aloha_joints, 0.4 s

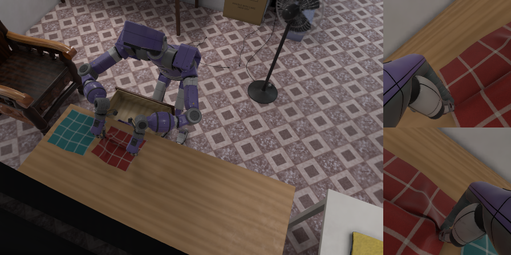R joints 101 40 -71 102 42 -79 62, 605 -129 836, 0 0 -100, 100 -4 0, 0, tips 14 38 125, 17 52 126, 6 45 62, -10 43 56. L joints 92 31 -59 97 36 -81 50, 618 96 832, 0 0 -100, -100 6 0, 0, tips 14 -41 124, 17 -50 125, 7 -45 62, -10 -43 56. Torso joints 328. Base. Camera 1078 644 2184, -48 -20 -86, -41 91 1
[1.614, 0.543, -1.031, 1.686, 0.637, -1.418, 0.868, 0.00, 0.014, -0.041, 0.124, 0.017, -0.050, 0.125, 0.007, -0.045, 0.062, -0.010, -0.043, 0.056, 1.756, 0.690, -1.242, 1.775, 0.728, -1.374, 1.077, 0.00, 0.014, 0.038, 0.125, 0.017, 0.052, 0.126, 0.006, 0.045, 0.062, -0.010, 0.043, 0.056, 0.328, 0.000, 0.000, 0.000]

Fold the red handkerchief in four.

[1.619, 0.543, -1.027, 1.689, 0.642, -1.426, 0.866, 0.00, 0.016, -0.051, 0.121, 0.018, -0.040, 0.122, 0.007, -0.045, 0.061, -0.010, -0.043, 0.056, 1.762, 0.689, -1.238, 1.773, 0.734, -1.379, 1.072, 0.00, 0.017, 0.056, 0.118, 0.019, 0.036, 0.119, 0.006, 0.045, 0.063, -0.010, 0.044, 0.056, 0.328, 0.000, 0.000, 0.000]
